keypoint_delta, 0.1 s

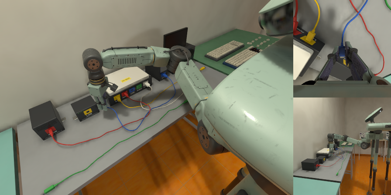R -238 503 512, -8 100 2, -25 0 -97, 16. Base. Camera 591, -4 67 74, 100 6 0

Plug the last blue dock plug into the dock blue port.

R536500527501500487503500520
